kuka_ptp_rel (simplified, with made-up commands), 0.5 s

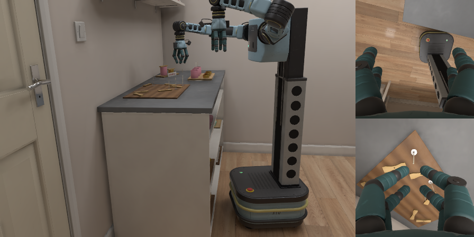R joints 95 52 -87 90 -87 97 88, 518 -270 991, 0 -1 -100, -64 77 0, 16, tips 18 -16 131, 19 16 131, -19 16 131, -19 -16 131. L joints 144 75 -117 124 -64 104 -41, 350 291 1094, 0 0 -100, 0 -100 0, 112, tips 19 66 131, 19 -66 131, -19 -66 131, -19 66 131. Torso joints 669. Base. Camera 562 1752 1171, 0 -96 -27, -100 2 -4

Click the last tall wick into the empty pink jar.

R: PTP_REL {A1 -0.09, A2 0.09, A3 0.00, A4 -0.14, A5 -0.08, A6 -0.04, A7 -0.23}
R: GRIP(15.9)
L: PTP_REL {A1 -0.04, A2 0.01, A3 -0.02, A4 -0.06, A5 -0.05, A6 -0.01, A7 -0.08}
